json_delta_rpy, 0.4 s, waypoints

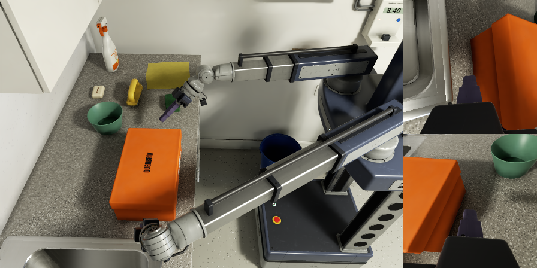R 787 14 107, 68 34 -65, 24 -94 -24, 0. L 802 455 76, 35 -52 -78, -1 -83 55, 0. Camera 620 862 945, 1 -68 -74, -100 -2 1

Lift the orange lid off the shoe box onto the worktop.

{"right": {"position": {"x": 3.1, "y": 56.5, "z": -1.6}, "rotation": {"roll": 0.0, "pitch": 0.5, "yaw": 0.0}}, "left": {"position": {"x": 1.8, "y": -51.5, "z": -1.1}, "rotation": {"roll": -0.1, "pitch": 0.8, "yaw": -0.5}}}
